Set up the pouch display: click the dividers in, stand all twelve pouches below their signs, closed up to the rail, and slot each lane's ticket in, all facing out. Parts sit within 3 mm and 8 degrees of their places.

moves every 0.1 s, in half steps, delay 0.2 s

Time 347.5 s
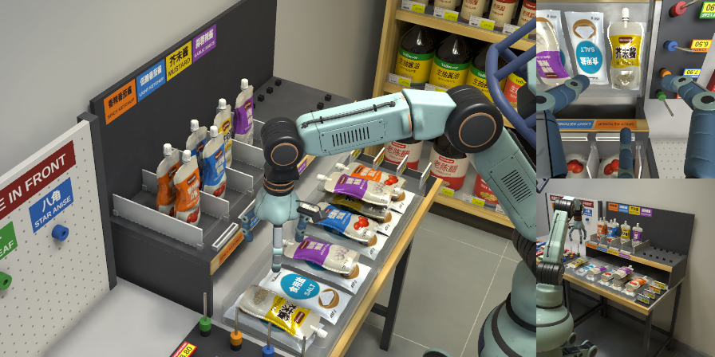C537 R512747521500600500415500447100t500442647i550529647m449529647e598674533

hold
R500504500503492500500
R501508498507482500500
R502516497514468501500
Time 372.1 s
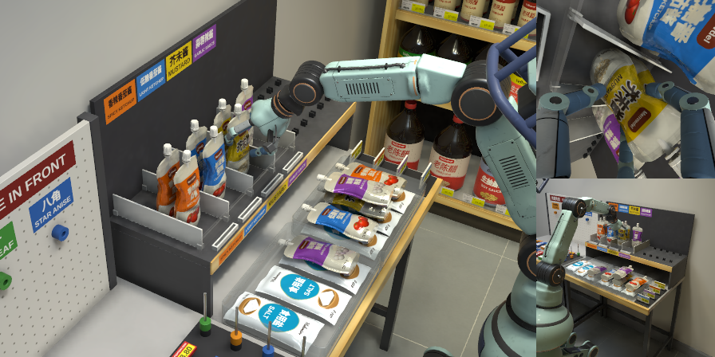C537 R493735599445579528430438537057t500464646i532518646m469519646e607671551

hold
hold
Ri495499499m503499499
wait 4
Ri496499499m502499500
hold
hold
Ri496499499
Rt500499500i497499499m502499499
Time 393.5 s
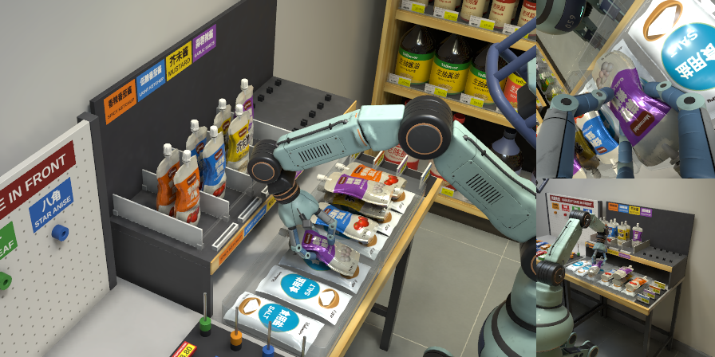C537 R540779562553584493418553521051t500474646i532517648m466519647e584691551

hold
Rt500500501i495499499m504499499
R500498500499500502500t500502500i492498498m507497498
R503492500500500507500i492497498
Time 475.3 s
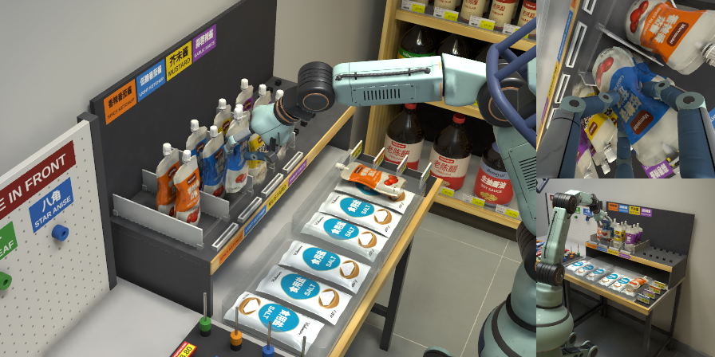C537 R494720569445579528430438537038t500483646i531514647m473511647e614665542

R496542505m505501499
R499542502t500499501
R500536500
R500530500i495501499
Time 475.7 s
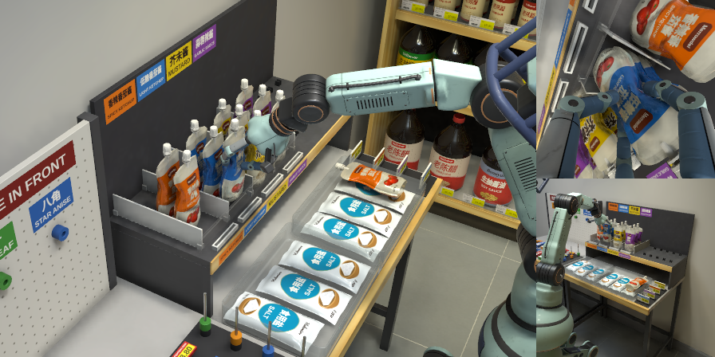C537 R492729570445579529430438537039t500482646i532515647m473511647e611666542

R500522500
R502516501
R502508501
hold
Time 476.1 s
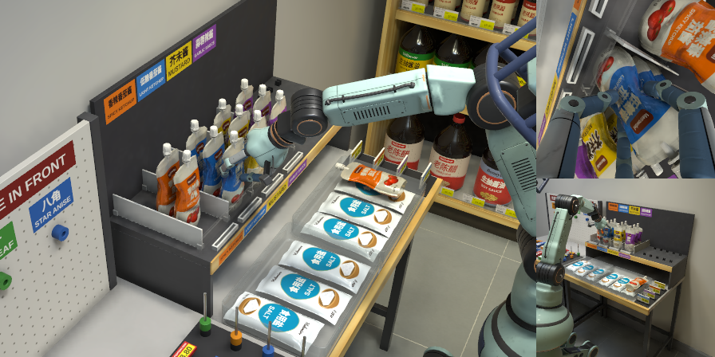C537 R492736570445579529430438537041t500481646i532515647m472512648e610667543

hold
hold
hold
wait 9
R500502500m505500499
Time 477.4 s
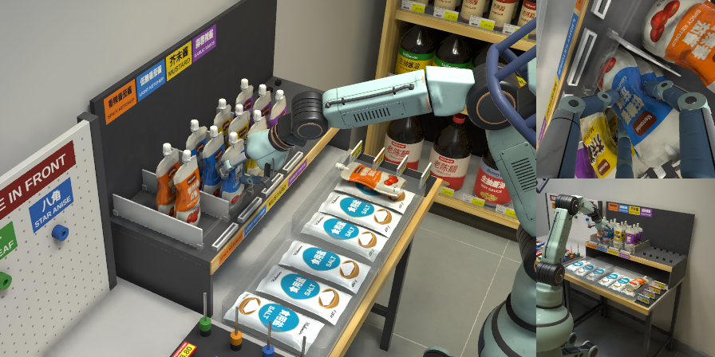C537 R492737570445579529430438537041t500481647i533517647m473513648e610667543

Rt500498500
R501502498t500494500i494498499m503501499
Rt500490500m502502499
Rt500491500i493498499m502502499
Ri492498499
Rt500495500i493499499m502502499
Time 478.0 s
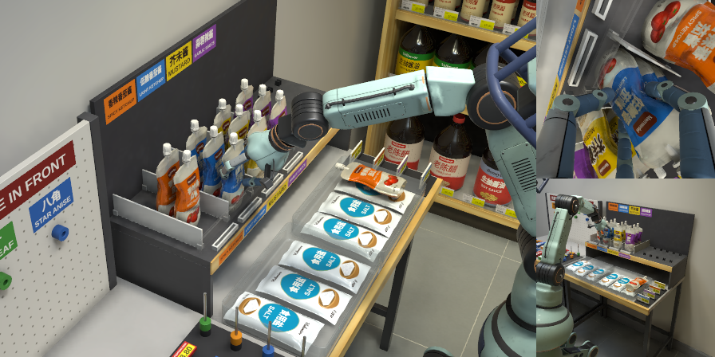C537 R492737570445579529430438537048t500474647i532517647m471514648e610667543

Rm503502498
Rt500497500i495499499m503503498
R503502500t500496500i497500499m501504498
hold
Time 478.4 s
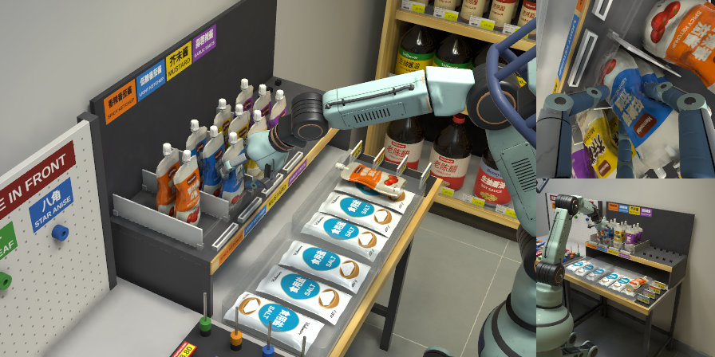C537 R492737570445579529430438537052t500468647i531518647m469516647e610667543

R504500498t500495500i500501499m499505499
Rt500497500
R503502500t500494500i502502499m497505500
R503502500t500497500i501501499m499503500
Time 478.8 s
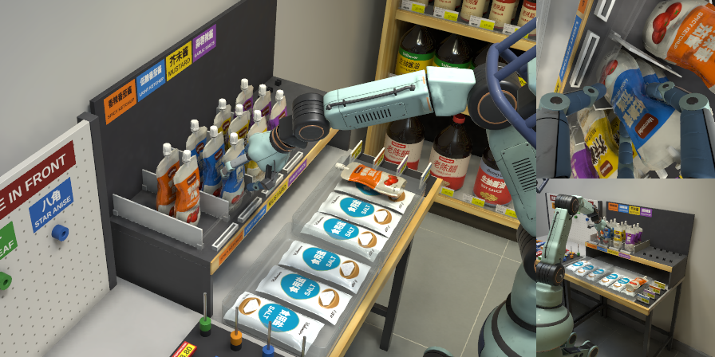C537 R493738570445579528430438537061t500463647i533520647m466520646e610667543

R501502498t500494500i504503499m495504500
R502502497t500497500m497502500
R502504497t500494500i507503500m493504500
R502502497t500497500i505502500m497500501
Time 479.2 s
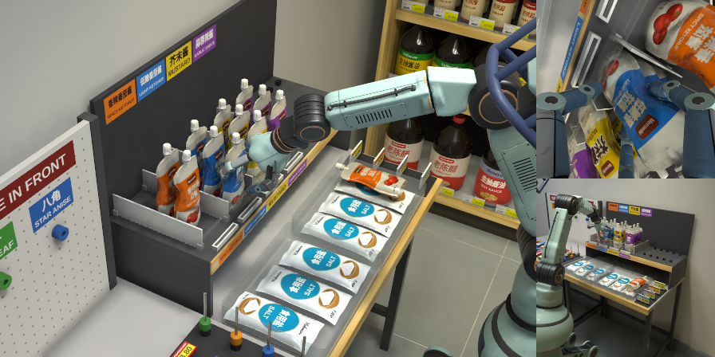C537 R493738570445579529431438537072t500457647i537523646m462524646e611667542

R501502496t500493500i507503500m495500500
R501502496t500496500i503501500m499499500
Rt500493500i504502500m496502500
R501502498t500497500i501500500m498501500
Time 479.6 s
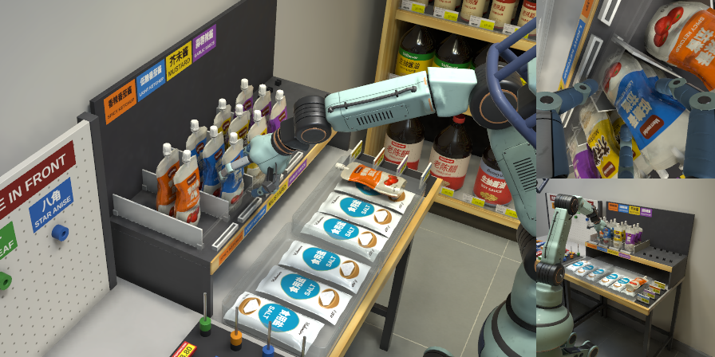C537 R494739569445579529430438537084t500451647i544526646m457525646e611667542

R502502497t500494500i504502500m494503500
R502502497t500498500i502501501m498501500
R501502496t500495500i504503501m495503500
R501502496i503502500m497502500
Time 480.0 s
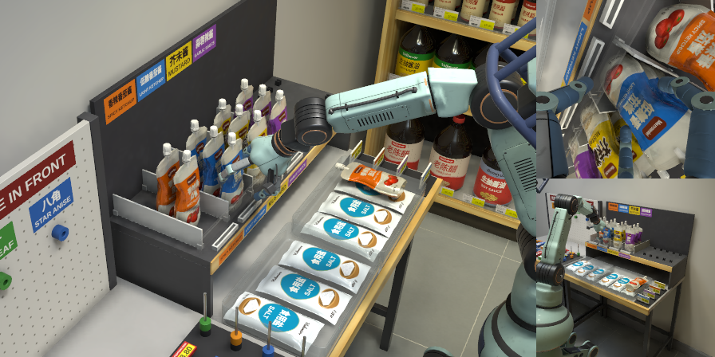C537 R494739568445579529430438537093t500445647i547527646m453527646e611667542

R504502498499500494500
R510498497494500488500
R517492490492500487500
R527486483492500487500
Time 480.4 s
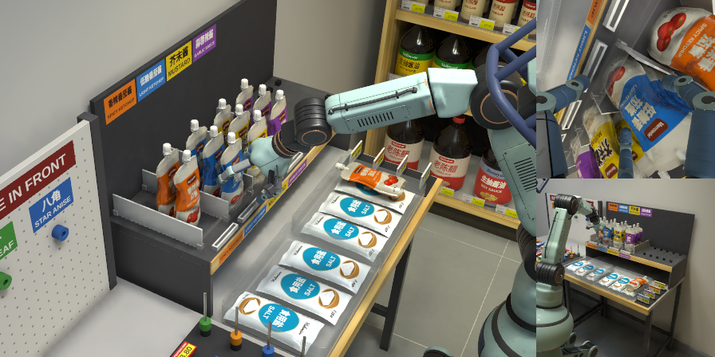C537 R495739567447580528429440537100t500442647i550529647m450529647e611667542

R531482481495500489500
R528484485496500492500
R519490491
hold
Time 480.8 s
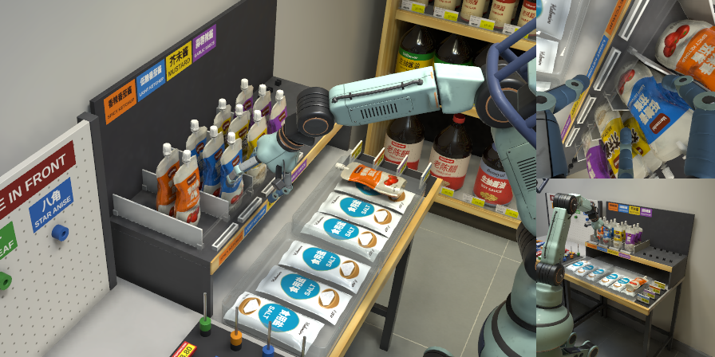C537 R501737564454586524424448539100t500442647i550529646m450529647e613666542

hold
hold
hold
hold
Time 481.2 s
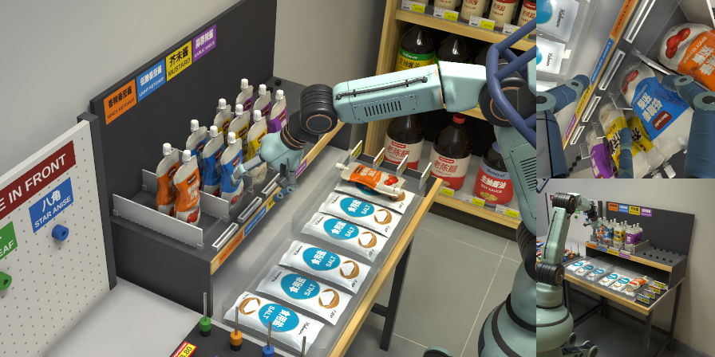C537 R502736563455586523423450540100t500442647i550529646m450529647e615665541

hold
hold
hold
hold
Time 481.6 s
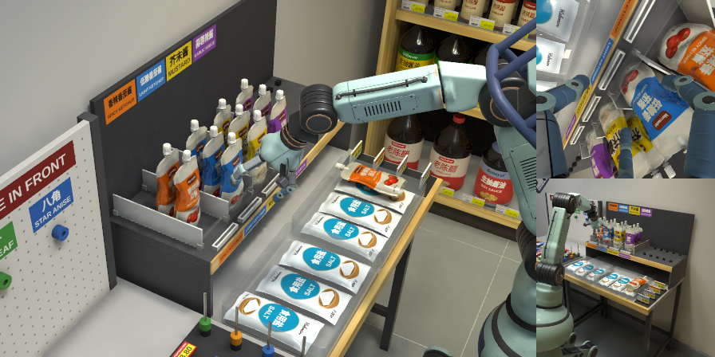C537 R502736563455586523423450540100t500442647i550529646m450529647e614665541

hold
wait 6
R517506514496500495500
R534516532494500488500
R556528555490500480500
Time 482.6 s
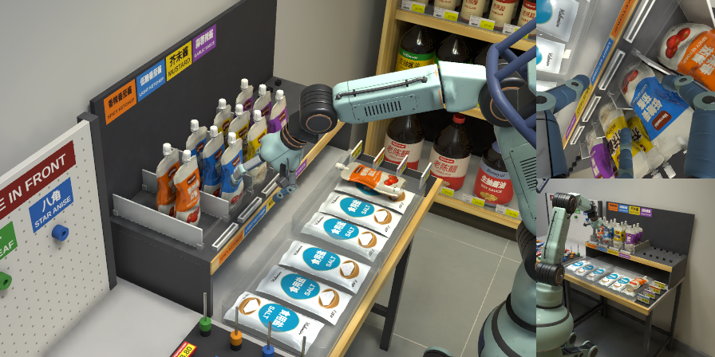C537 R502736563455586523423450540100t500442647i550529646m450529647e614665541

R572538571486502475500
R580542580484502471500
R583542580484502471500
R585542581483502468500
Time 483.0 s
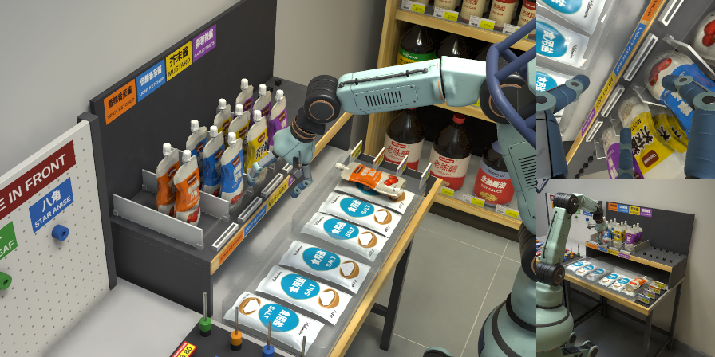C537 R514742574467593517418463544100t500442647i550529646m450529647e616664544

R583542580485502469500
R582544581485500469500
R585544584483500468500
R585546584483502468500
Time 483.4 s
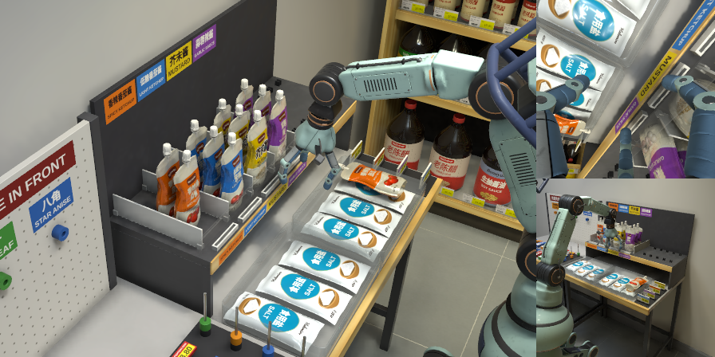C537 R532751591489599505413488547100t500442647i550529646m450529646e614667551

R584546582484502471500
R585544581487502471500
R586546582485502469500
R586548582483500468500
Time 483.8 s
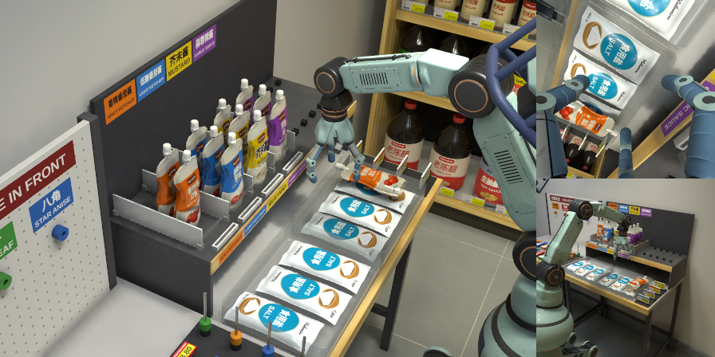C537 R551761609511599492413513548100t500442647i550529646m450529646e609673563

R581544578485500469500
R576540572487500473500
R568536564489500477500
R549528548491500481500
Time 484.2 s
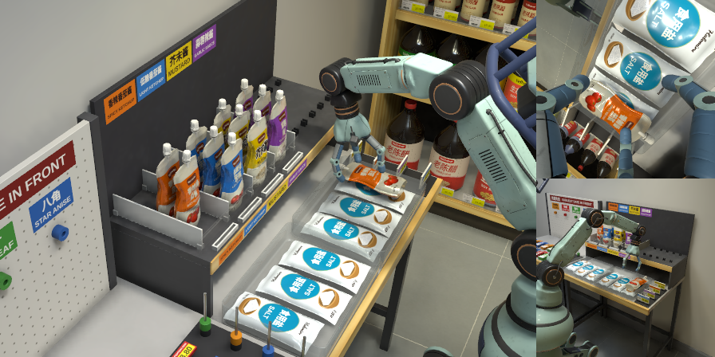C537 R570770626532593481419538545100t500442647i550529646m450529646e605685578

R531518529495500486500
R515508513
R505502504
hold
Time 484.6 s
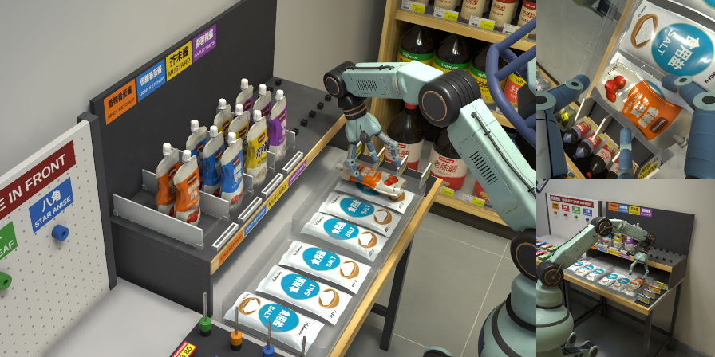C537 R580776636544586474425550542100t500442647i550529646m450529646e603696588

hold
R498516499
R498532499500502500500
R497540498
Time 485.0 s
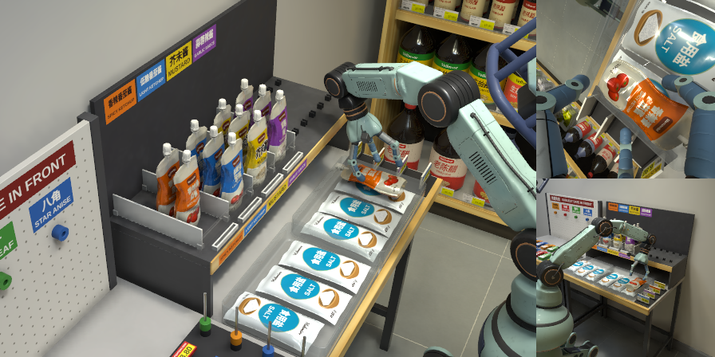C537 R582776638545586474426552542100t500442647i550529646m450529646e603696588

R496536495500502500500
R492522484
R485506477
R483500473
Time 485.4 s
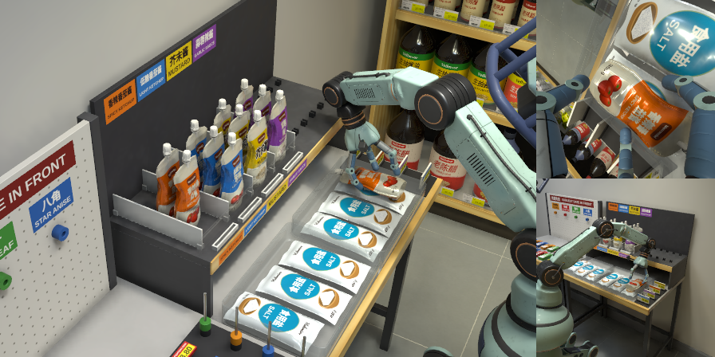C537 R581784637545585474426552543101t500442647i550529646m450529646e602699590

R483500473m503500500
R486496475
R488488482m507500501
R497474498500500500500m508500501
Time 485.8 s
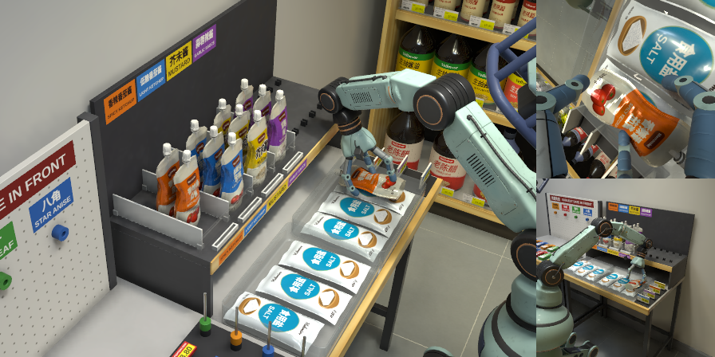C537 R578784632545586474426552544103t500442647i550529646m445529646e601697587

R503464517501500498500t500498500i501501500m506500501
R503470530504500498500m503500501
R504484532508500496500m498500500
R502494521i501500500m497500500
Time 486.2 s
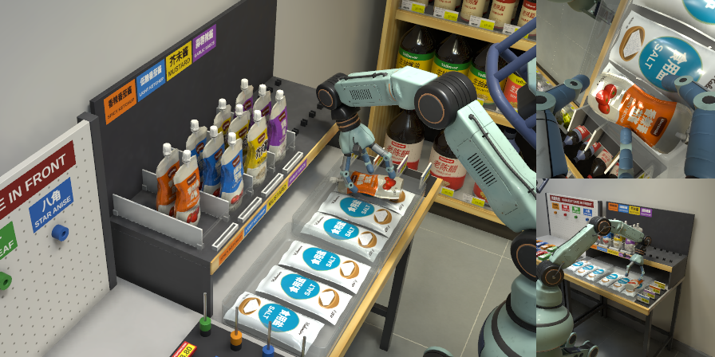C537 R577779631545586475427552544100t500441647i551529646m451530647e601695585

hold
hold
hold
R500502503498492499500
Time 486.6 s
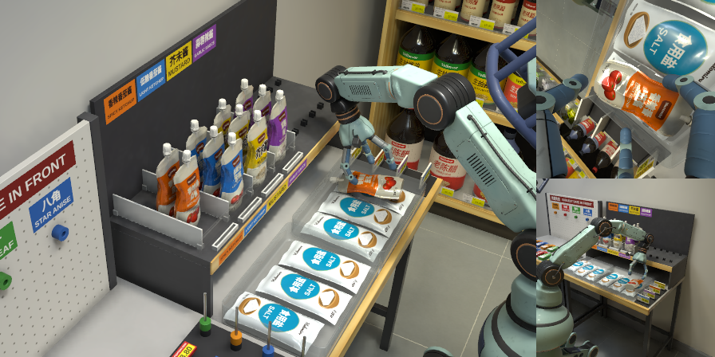C537 R577777636547586478428551546103t500440647i552530646m449530647e601697587

R502502504498484499500
R503504502500478497500
R503506502500476497500
R502518501500482500500
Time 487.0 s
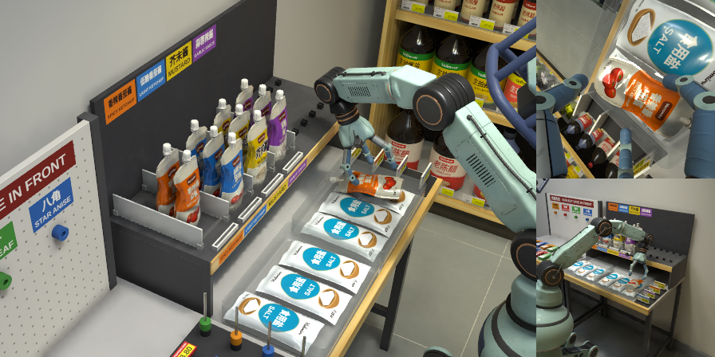C537 R578777636549585481424552540103t500440647i552530646m449530647e600697586

R502530501500490500500
R500536500
R500534500
R500528500
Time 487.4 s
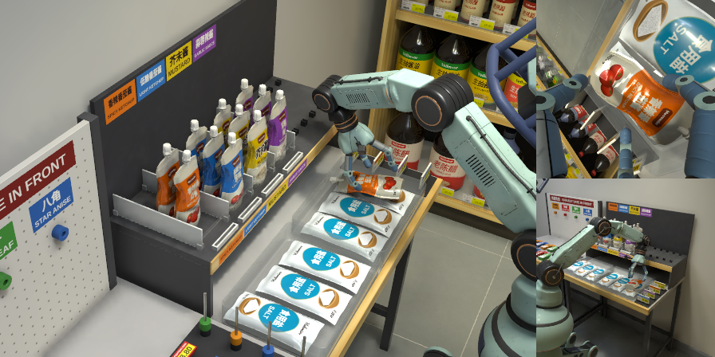C537 R578782637552585486421553531103t500440647i552530646m449530647e599697585

R500524500
R500514500
hold
R500500500
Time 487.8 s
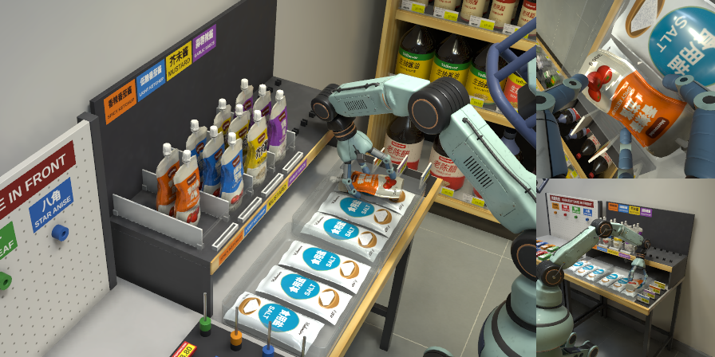C537 R578788637552585486421553531103t500440647i552530646m449530647e598699586

Rt500501500i499500500
Rt500505500i494497500m504497500
Rt500503500i498499500m502499500
Rt500504500i496497500m504498500
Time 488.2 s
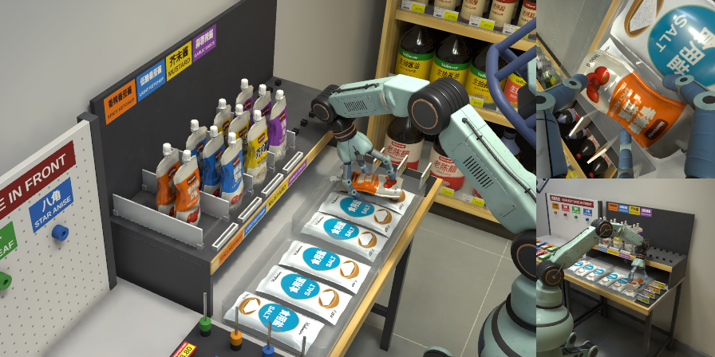C537 R578788637552585486421553531103t500440647i551530646m449530647e598699587

Ri499499500
R497502500t500501500i495497500m504498500
Rt500502500i497499500m503498500
R497502500t500503500i498499500
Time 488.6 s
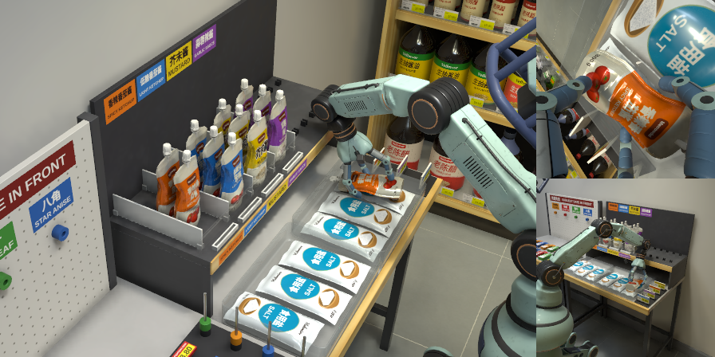C537 R578788637551585487421553531094t500445647i547527646m452528647e598699587

R497502500t500503500i497498500m504498500
R496502502t500504500m504498500
Rt500504500i496497500m504498500
R497502500t500505500i496498500m504498500
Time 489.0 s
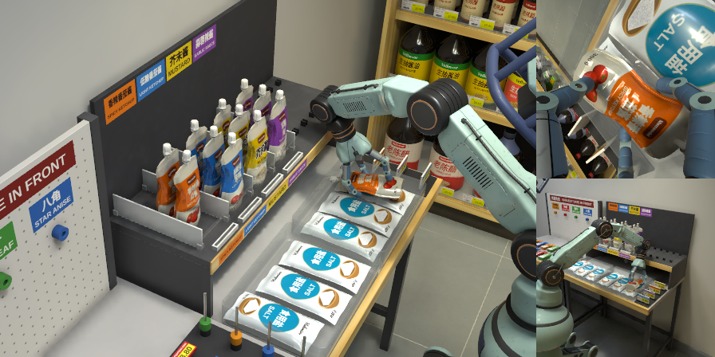C537 R577789637552585486421553531087t500448647i544525646m455526647e598700587

R497502500t500505500i495498500m504498500
R497502500t500505500i495498500m504498500
R497502500t500505500m504498500
R496502502t500505500i495498500m505498500
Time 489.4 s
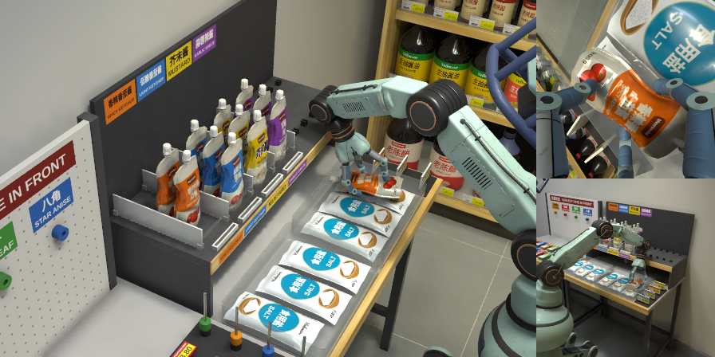C537 R577789637552585486421553531078t500453647i541523647m458524647e597701587

Rt500505500m509495500
R497502500t500505500i500501500m505498500
R497502500t500505500m509495500
R496504502t500506500m506498499
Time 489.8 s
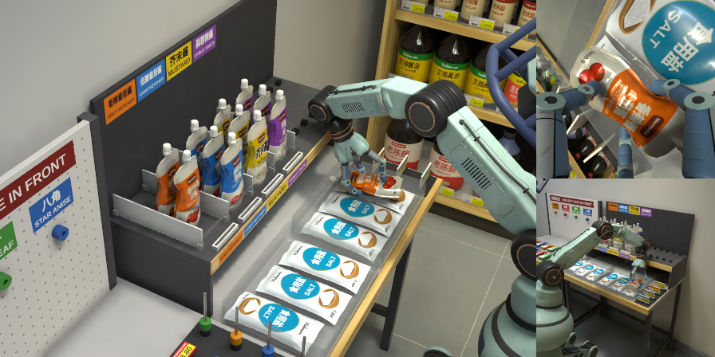C537 R576789638552585486421553531071t500457647i538521647m461521647e597702587

R496502502m511495499
R497498500t500506499m502501499
R498492499t500507499
R500486500
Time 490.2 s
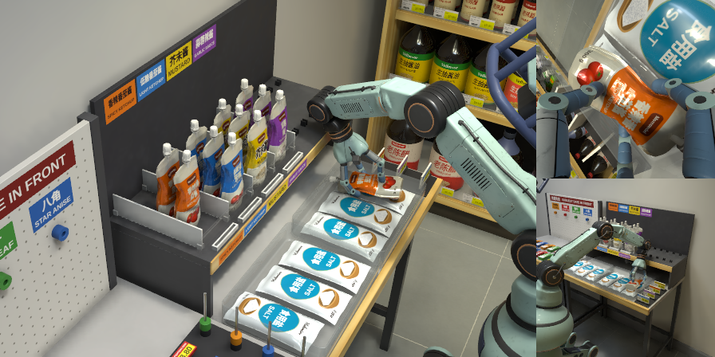C537 R576789638552585486421553531068t500461647i540522647m464519647e597702588

R501480498t500506500
R504472498t500505500i499500500m501500500
R507466497t500505500
R508464499t500506500i499500500
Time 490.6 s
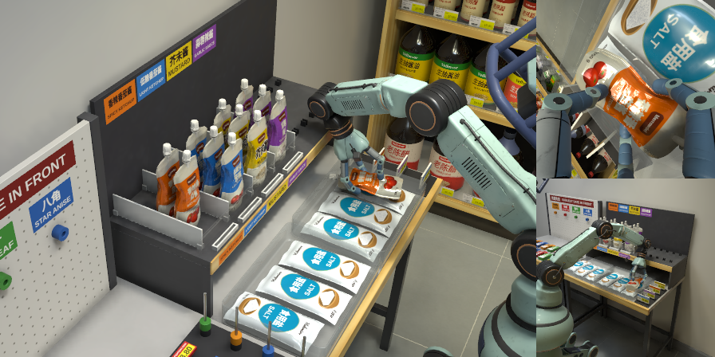C537 R576786637552585486421553531066t500467647i541523647m463522647e597701587

R510466497t500502499i496498499m504498499
R507478497t500504498i492496499m508495498
R503492500t500501500i491495500m509494500
Rt500501501i490494500m510494500
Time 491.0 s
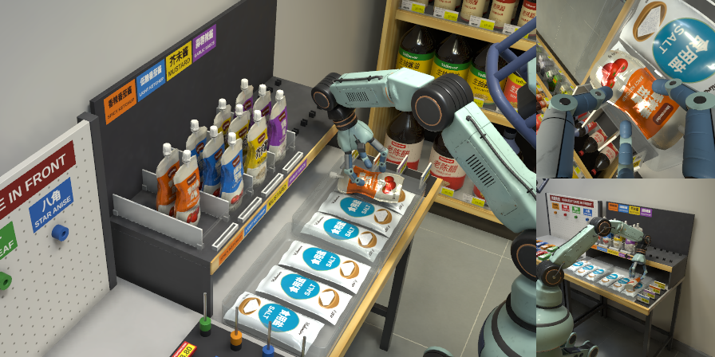C537 R578779637551585487421553531060t500473646i539522646m464521647e599696585

Ri490494500m509495500
Ri490495500m504498500
Ri496498500m503498500
Rm500500501
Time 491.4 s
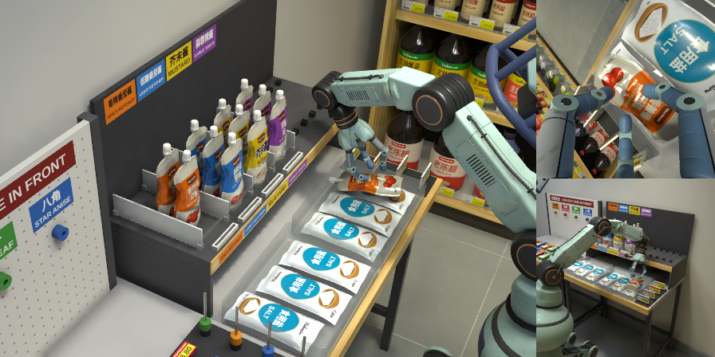C537 R578779637551585486421553531041t500474647i527516646m475514646e600696585

Rt500504499i497498499m505497499
Rt500500499i498499500m501499500
Rt500499500
hold
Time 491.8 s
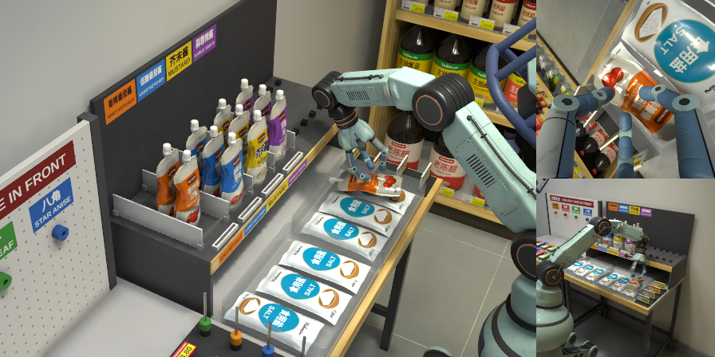C537 R578779637552585486421553531035t500476646i523513646m478513646e600696585

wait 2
Rt500495500i504502500m495503500
R503500500t500494500i505503500
R504498498t500493500i506504500m494504500
Ri505503500m495503500
R503498500t500495500i505503500m495503500
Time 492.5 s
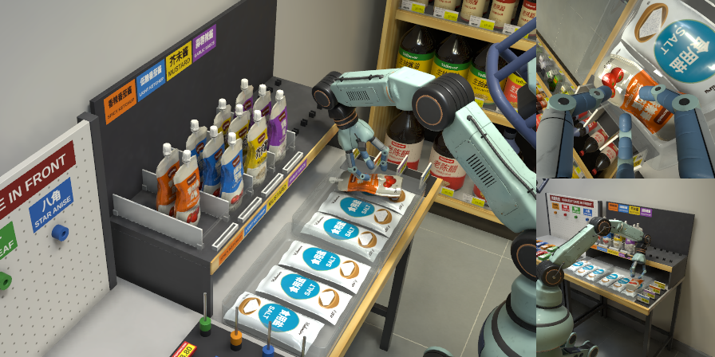C537 R578779637552585486421553531043t500470647i525515646m474514647e600696585

R503498500t500495500i505503500m495503500
R503496500t500495500i505503500m495503500
Rt500495500i505502500m495503500
R503498500t500495500i504502500m496503500
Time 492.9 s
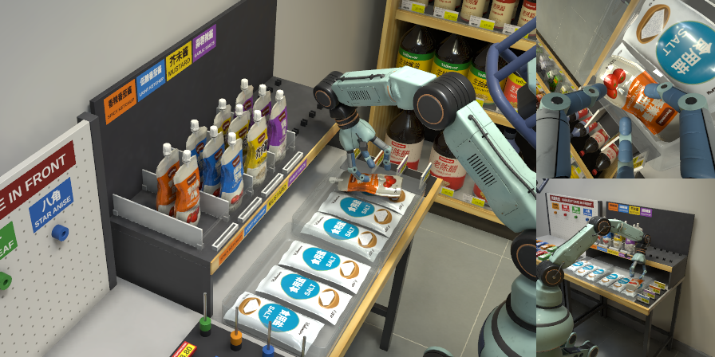C537 R579778637552585486421553531057t500464647i531518647m469518647e600695585

R504498498t500495500i505503500m496503500
Rt500495500i505503500m496503500
R501498498t500495500i505503500m495503500
R503498500t500495500i504503500m495502500
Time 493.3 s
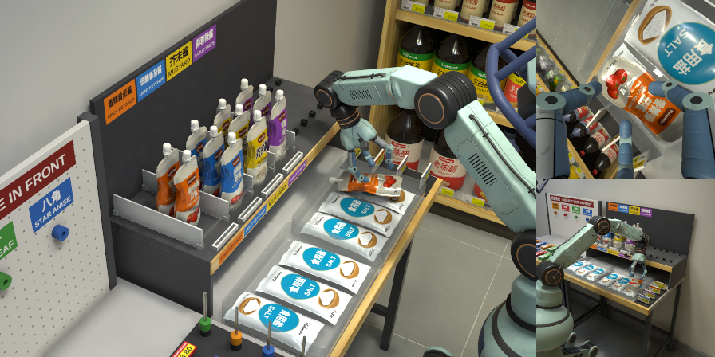C537 R579778637551585487421553531068t500457647i536521647m464521647e601694584

R504498498t500495500i504503500m495502500
Rt500495500i504503500m495502500
R501498498t500495500i505502500m495503500
R503498500t500495500i505502500m496503500
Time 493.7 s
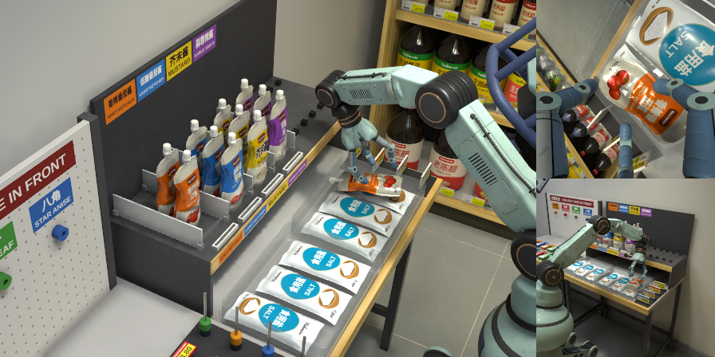C537 R580777636551585486421553531081t500451647i542524647m458524647e601694584

Rt500495500i505503500m495503500
R503498500t500495500i505503500m496503500
Ri503502500
R490496503
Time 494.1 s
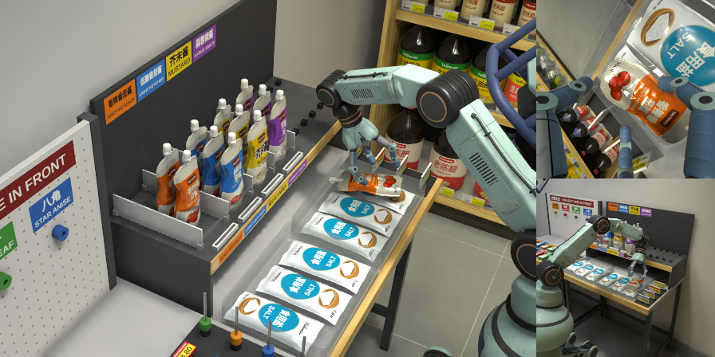C537 R581777636551585486421553531093t500445647i547527647m453527647e601693584

R481496506
R484498506
hold
hold
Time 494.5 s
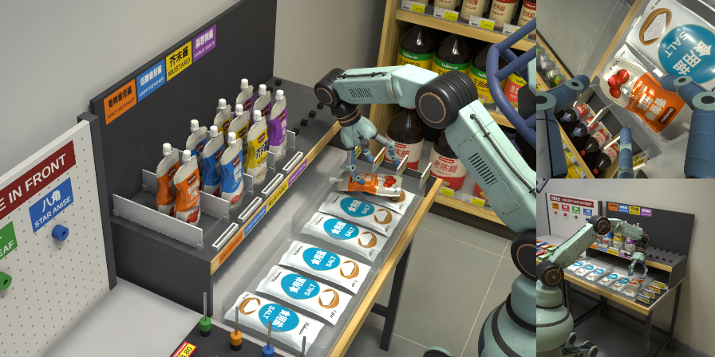C537 R579776637552585486421553531099t500442647i550529647m450529647e600694584

hold
R500508500502494501500t500498500i502501500m498501500
R499518502500488503500
R499528502500490503500
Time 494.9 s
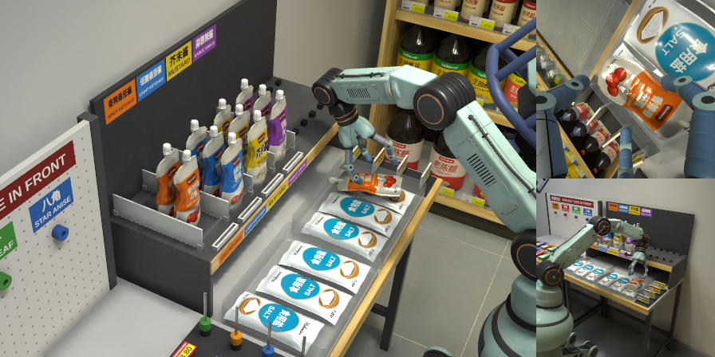C537 R578776637551585487421553531099t500442647i550529647m450529647e600695584

R500534500502494501500
R500536500
R500532500
R500530500
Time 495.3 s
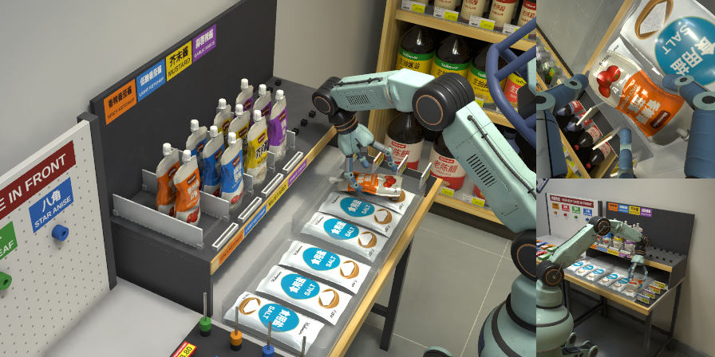C537 R578783637551585491418552526103t500440647i551530647m449530647e599695584

R500524500
R500514500
hold
hold
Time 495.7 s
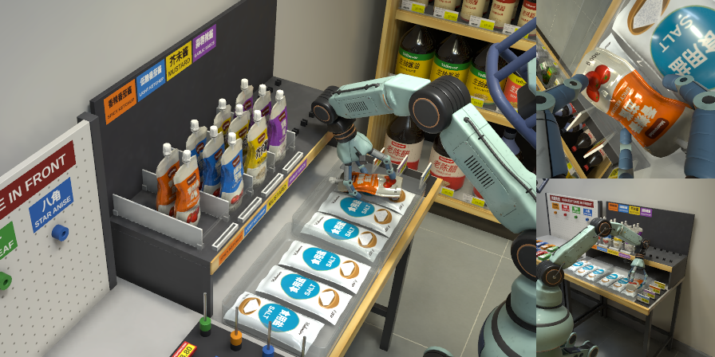C537 R578788637551585491418552526103t500440647i551530647m449530647e598698585

Rt500504500i497499500m502498500
Rt500507500i493497500m506496500
R497502500t500505500i496498500m504498500
Rt500502500i496498500m503499500
